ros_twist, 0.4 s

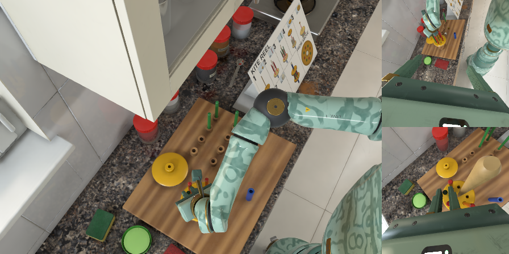R 531 -109 267, 37 -48 -79, -79 -61 0, 16. L 403 261 511, 7 -74 -67, -88 27 -39, 110. Camera 441 228 1325, 10 -46 -88, -99 -14 -3

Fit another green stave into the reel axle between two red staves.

right_twist: {linear: {x: 0.033, y: 0.012, z: 0.144}, angular: {x: 0.00, y: 0.00, z: 0.10}}
right_gripper: {position: 0.036}
left_twist: {linear: {x: 0.000, y: 0.000, z: 0.000}, angular: {x: 0.00, y: 0.00, z: 0.00}}
left_gripper: {position: 0.110}
